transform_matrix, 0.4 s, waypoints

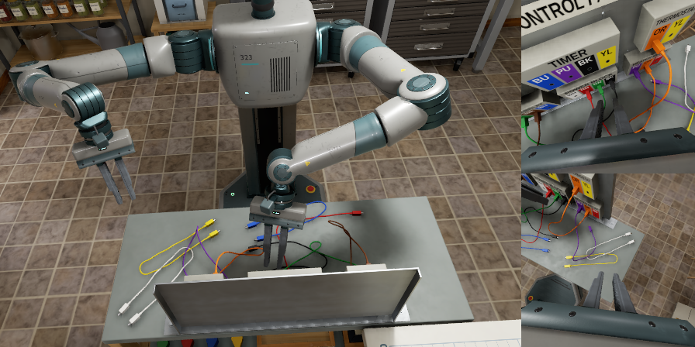R 526 -383 226, 29 11 -95, 34 -94 0, 22. L 674 -20 108, 46 -13 -88, -28 -96 0, 22. Base. Camera 1130 -25 1002, -64 -1 -77, 4 100 -5
right matrix: 0.895 0.336 0.294 0.526 0.319 -0.942 0.106 -0.383 0.312 -0.001 -0.950 0.226; gripper: 0.022
left matrix: 0.843 -0.276 0.462 0.674 -0.243 -0.961 -0.131 -0.020 0.480 -0.002 -0.877 0.108; gripper: 0.022
base: 0.000 0.000 0.000

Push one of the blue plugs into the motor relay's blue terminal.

right matrix: 0.895 0.336 0.294 0.526 0.319 -0.942 0.105 -0.383 0.312 0.000 -0.950 0.226
left matrix: 0.612 -0.700 0.368 0.622 -0.599 -0.714 -0.362 -0.026 0.516 0.001 -0.857 0.103
